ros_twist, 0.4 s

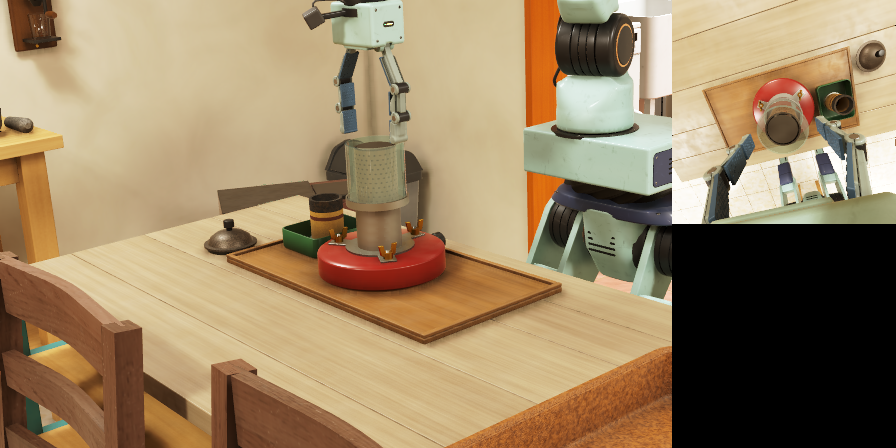R 527 -1 228, 1 0 -100, -2 -100 0, 104. Base. Camera 1494 1187 547, -57 -77 -29, -79 61 -7

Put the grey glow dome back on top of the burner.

twist: {linear: {x: 0.044, y: -0.162, z: 0.045}, angular: {x: -0.01, y: 0.00, z: 0.00}}
gripper: {position: 0.063}
cmd_vel: {linear: {x: 0.000, y: 0.000}, angular: {z: 0.000}}
